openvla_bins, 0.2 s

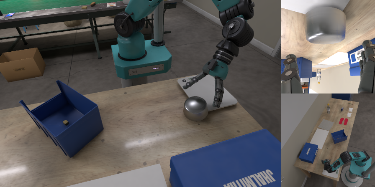R 211 2 591, -44 87 22, 65 48 -59, 106, tips 0 -64 122, 19 63 123, 0 63 123, -19 63 123. Camera 1360, -5 -75 -66

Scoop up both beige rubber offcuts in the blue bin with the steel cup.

129 130 130 127 126 128 255 128 128 128 128 128 128 128 128 128 128 128 128
